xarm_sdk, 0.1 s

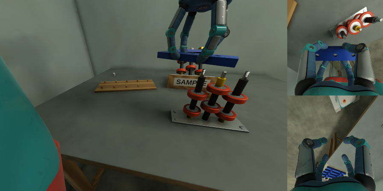R 355 -285 218, 0 0 -100, 94 33 0, 57, tips 0 -35 123, 35 0 123, 0 35 123, -35 0 123. L 373 142 191, -1 0 -100, 76 -66 -1, 52, tips 0 33 123, 32 0 122, 0 -33 122, -32 0 123. Base. Head 44 30. Camera 142 63 216, 62 60 -50, 69 -72 0
right.set_servo_cartesian([355.5, -284.7, 218.1, -179.8, 0.1, 109.3])
right.set_gripper_position(383)
right.move_thumb(0.0, -35.0, 122.7)
right.move_index(35.4, 0.0, 122.8)
right.move_middle(0.0, 35.3, 122.8)
right.move_ring(-35.2, 0.0, 122.8)
left.set_servo_cartesian([372.8, 142.2, 191.3, -179.6, 0.0, 49.1])
left.set_gripper_position(349)
left.move_thumb(0.0, 32.7, 122.6)
left.move_index(32.5, 0.0, 122.3)
left.move_middle(0.0, -32.6, 122.3)
left.move_ring(-32.3, 0.0, 122.6)
base.move(0.0, 0.0, 0.0)
head.move(43.9, 29.9)

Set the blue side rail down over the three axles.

right.set_servo_cartesian([355.3, -284.8, 218.1, -179.8, 0.1, 109.3])
right.set_gripper_position(384)
right.move_thumb(0.0, -35.1, 122.6)
right.move_index(35.0, 0.0, 122.7)
right.move_middle(0.0, 35.3, 122.7)
right.move_ring(-35.3, 0.0, 122.7)
left.set_servo_cartesian([400.6, 113.1, 200.7, -179.9, -0.4, 62.1])
left.set_gripper_position(249)
left.move_thumb(0.0, 19.5, 118.3)
left.move_index(14.2, 0.0, 116.2)
left.move_middle(0.0, -13.7, 115.9)
left.move_ring(-13.1, 0.0, 116.2)
